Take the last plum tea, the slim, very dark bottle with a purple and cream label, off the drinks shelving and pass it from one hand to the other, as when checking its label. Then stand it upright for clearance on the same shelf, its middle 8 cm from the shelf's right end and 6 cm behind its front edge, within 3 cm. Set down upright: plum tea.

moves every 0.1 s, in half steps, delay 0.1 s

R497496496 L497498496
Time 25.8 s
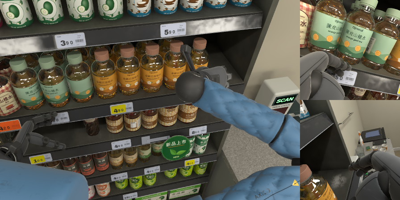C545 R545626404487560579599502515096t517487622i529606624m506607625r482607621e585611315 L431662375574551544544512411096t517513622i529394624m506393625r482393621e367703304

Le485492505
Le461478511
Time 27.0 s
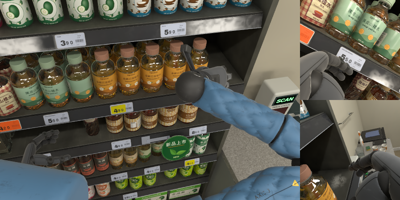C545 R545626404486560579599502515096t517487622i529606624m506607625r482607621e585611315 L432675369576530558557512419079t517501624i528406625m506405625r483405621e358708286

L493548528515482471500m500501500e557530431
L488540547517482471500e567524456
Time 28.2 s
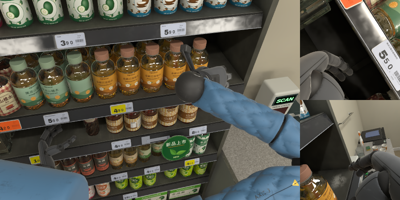C545 R545626404487560579599502515096t517487622i529606624m506607625r482607621e585611315 L427689395564486576577500436077t517500624i528406625m506406625r483406621e392718273

hold
L499494496
L497494494
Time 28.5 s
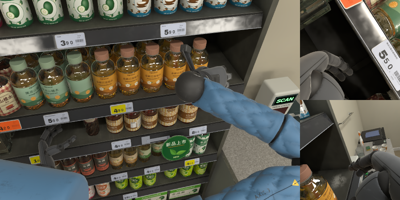C545 R545626404487560579599502515096t517487622i529606624m506607625r482607621e585611315 L427689395564487576577500436077t517500624i528406625m506406625r483406621e392718273

L497496494
hold
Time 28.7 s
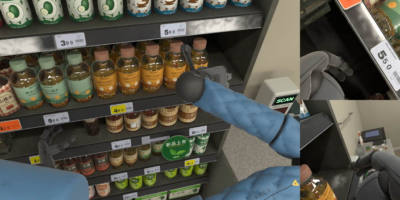C545 R545626404487560579599502515096t517487622i529606624m506607625r482607621e585611315 L427689395564486576577500436077t517500624i528406625m506406625r483406621e392718273

hold
L508494509
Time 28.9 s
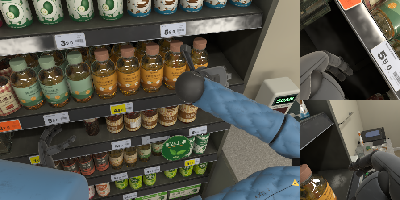C545 R545626404487560579599502515096t517487622i529606624m506607625r482607621e585611315 L427689395564487576577500436077t517500624i528406625m506406625r483406621e391718273

L520492521
L535490541e517490552
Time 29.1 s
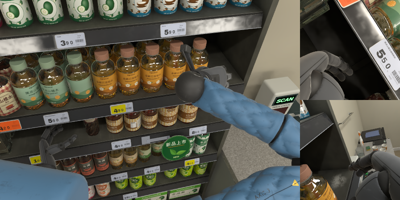C545 R545626404487560579599502515096t517487622i529606624m506607625r482607621e585611315 L428688396564486576577500436077t517500624i528406625m506406625r483406621e392718274

L548488557e505482576
L551484562e504476584
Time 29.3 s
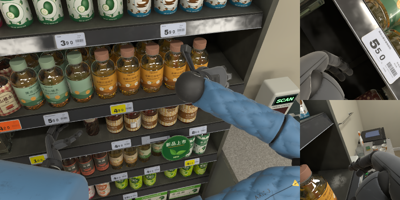C545 R545626404487560579599502515096t517487622i529606624m506607625r482607621e585611315 L433687402564486576577500436077t517500624i528406625m506406625r483406621e395717279

L548486557t500498500i500503500m500503500r500503500e508472580
L540488546502500500500t500497500i500502500m500501500r500504500e506472568
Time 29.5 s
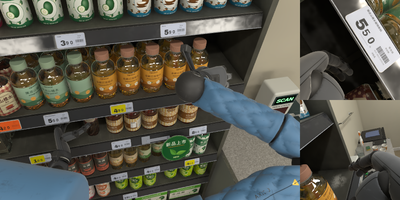C545 R545626404487560579599502515096t517487622i529606624m506607625r482607621e585611315 L439686409564486576577500436077t517500624i528406625m506406625r483406621e395714288

L530490535t500489501i500506501m500503500r501506500e501476555
L520492521t500496500i500504500m500504500r500504500e499482539
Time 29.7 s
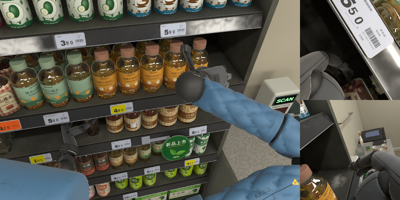C545 R545626404487560579599502515096t517487622i529606624m506607625r482607621e585611315 L443685413563485576577500436074t517499624i528408625m506407625r483408621e396711296

L508494511t500497500i500504500m500505500r500505500e496488523
L502496502t500499499i500502499m500505500r500505500e498494513
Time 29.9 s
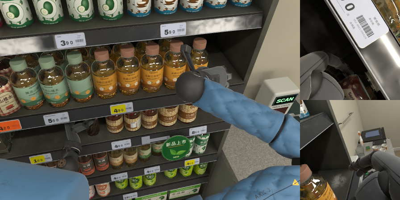C545 R545626404487560579599502515096t517487622i529606624m506607625r482607621e585611315 L446684417564485576577500436065t517493624i527412625m506410625r484412621e396709300

Lt500498500i500504500m500505500r500505500e499498504
L497498496t500497500i500505500m500505500r500505500
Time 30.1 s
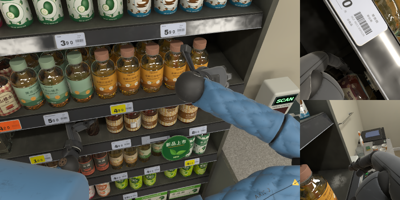C545 R545626404487560579599502515096t517487622i529606624m506607625r482607621e585611315 L446684417564485576577500436063t517493624i527413625m506413625r484415621e396708301

Lt500496500i499505500m500505500r500505500
Li500505500m500505500r500505500
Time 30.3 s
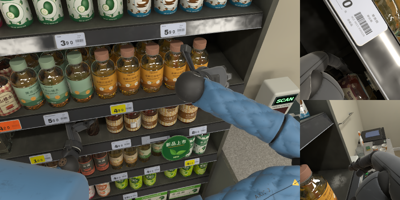C545 R545626404487560579599502515096t517487622i529606624m506607625r482607621e585611315 L446684417564485576577500436058t517491624i527416625m506416625r484418621e395708301

Lt500496500i500505500m500505500r500505500
Lt500496500i500505500m500505500r500505500
